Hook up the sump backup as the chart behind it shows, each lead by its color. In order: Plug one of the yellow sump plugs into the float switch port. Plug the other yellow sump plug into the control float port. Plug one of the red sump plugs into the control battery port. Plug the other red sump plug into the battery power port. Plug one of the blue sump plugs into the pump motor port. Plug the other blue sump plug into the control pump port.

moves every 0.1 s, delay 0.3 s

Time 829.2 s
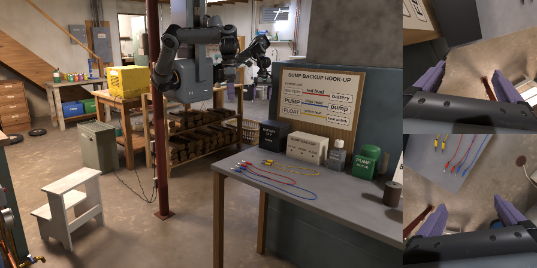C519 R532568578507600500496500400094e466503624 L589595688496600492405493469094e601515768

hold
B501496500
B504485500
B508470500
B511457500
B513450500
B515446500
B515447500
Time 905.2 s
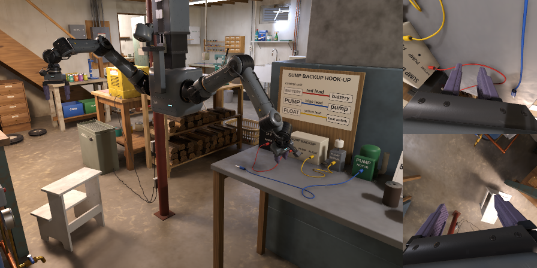C519 R311579630500600493400500498094e352514699 L590648581508584554411531465033e545534587

L460503508499485512500
L460503508499485512500
L461503508500486512500
L463502507500487511500
L469502505499489509500
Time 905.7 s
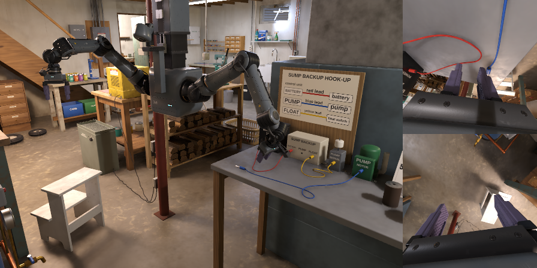C519 R311579630500600493400500498094e352514700 L568649587475582551420511441033e553531597

L479501504500492507500
L488500502500495504500
hold
hold
hold
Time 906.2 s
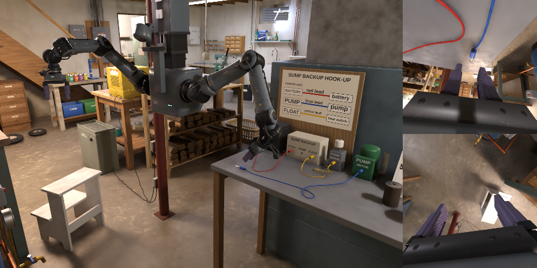C519 R311579630500600493400500498094e352514700 L554650590454577545431500428033e560533606

hold
L499505502
L497511503
L495517505500499500500
L494522505
L494522505
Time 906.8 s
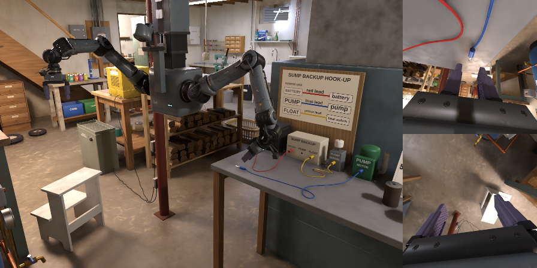C519 R311579630500600493400500498094e352514699 L553652591454577544431500428033e561534606

L496518503
L498512501
L500507501
hold
hold
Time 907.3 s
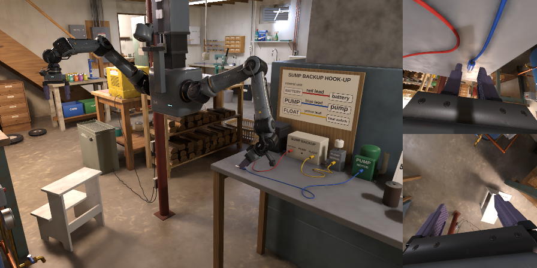C519 R311579630500600493400500498094e352514699 L551662593453577544432500427033e564541604

hold
L499500500500500500467
hold
hold
hold
hold
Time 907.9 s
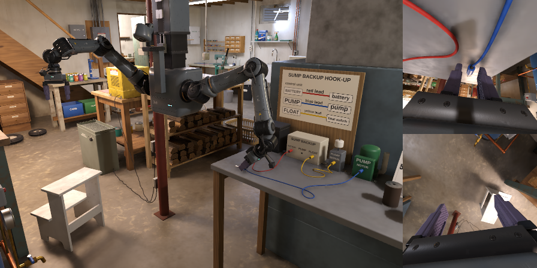C519 R311579630500600493400500498094e352514699 L551663593454577544432500427033e564541604

hold
L501497500500501500500
L503492501500502500500
L506483502500506499500
L510474504500510498500
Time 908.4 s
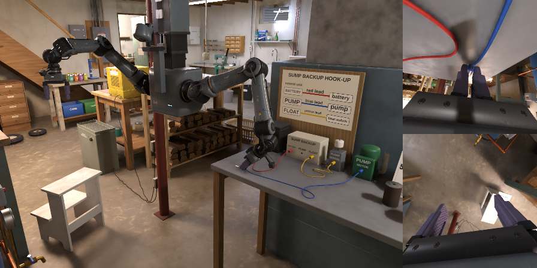C519 R311579630500600493400500498094e352514699 L551663593454577544431500428013e564541604

L514472506500513498500
L518477507501514498500
L520484508501516498500
L522489508500517498500
L523491509500517497500
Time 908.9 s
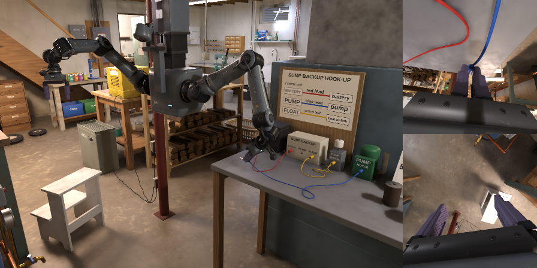C519 R311579630500600493400500498094e352514699 L557651596466578552419503442013e556530602

L524491509500517496500
L524491508501517497500
L524491508501517497500
L524491507500517497500
L524492507500517497500
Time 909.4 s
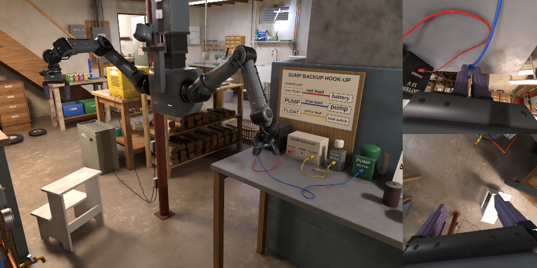C519 R311579630500600493400500498094e352514699 L571645600488579560404507472013e546525595

L524491507500517497500e490493498
L524491507500517497500
L525492507500517497500
L524494507500517497500
L524496507500517497500
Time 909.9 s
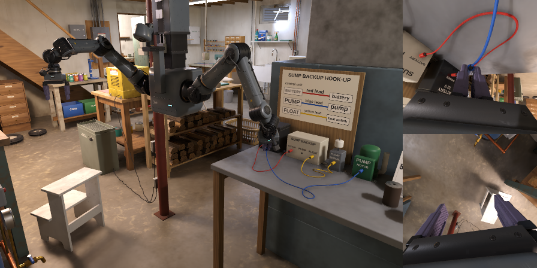C519 R311579630500600493400500498094e352514699 L584640603513579560401513504013e539521593

L524499507500517497500
L524500506500517496500
L524501506499517497500
L524501506500518497500
L524500506500517497500
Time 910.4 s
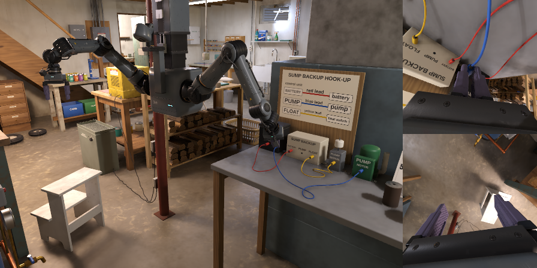C519 R311579630500600493400500498094e352514699 L598639607536578551409518536013e536520592

L522500505500516497500
L522501504500516497500
L518501504500514498500
L512500503499509498500
L507500501499505499500
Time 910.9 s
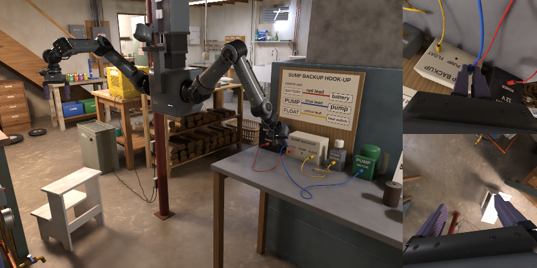C519 R311579630500600493400500498094e352514699 L611639609555575537426523564013e537520592

hold
hold
L500500500
hold
L501502500
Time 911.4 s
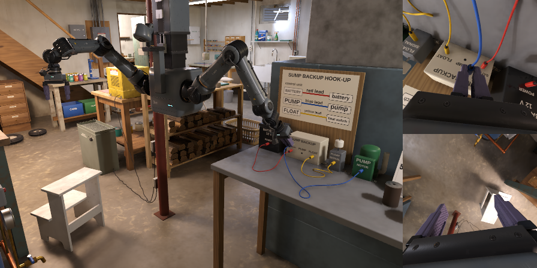C519 R311579630500600493400500498094e352514699 L615639610559575531433524570013e538521592

L503506500
L507512499
L511519498
L513522499
L513523499
L513519500
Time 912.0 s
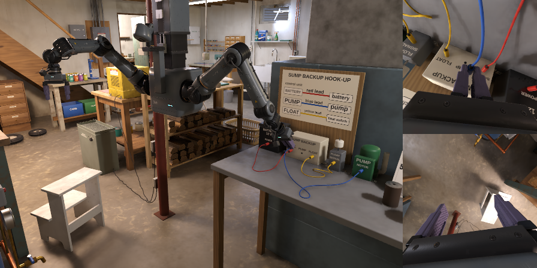C519 R311579630500600493400500498094e352514699 L618644609559575531433524570013e541526591

L511513503
L510508505
L509503507
L508500508
L508500508
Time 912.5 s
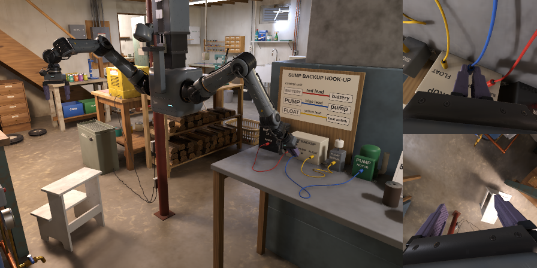C519 R311579630500600493400500498094e352514699 L625654610559575531433524570013e547535588

L507500508
L505500505
L504500504
hold
hold
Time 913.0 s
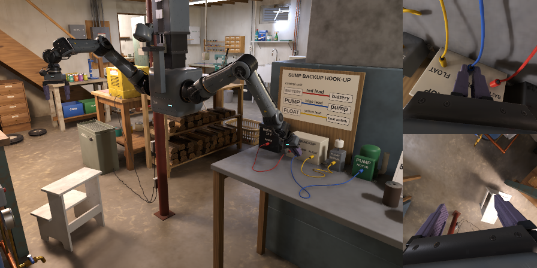C519 R310579630500600493400500498094e352514699 L628654613558575530433524570013e549536589

hold
L503499504501500499500
L505498507
L508497510501500499500
L511496512502499498500
L513497514
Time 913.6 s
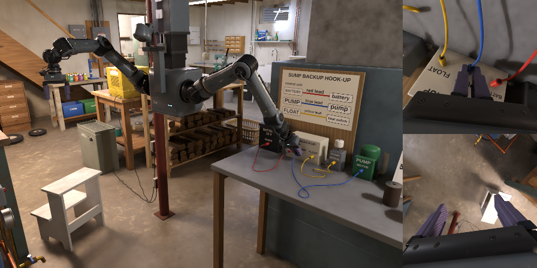C519 R310579630500600493400500498094e352514699 L629654614559575530433524570013e549537588

L513497514
hold
hold
hold
L503498504
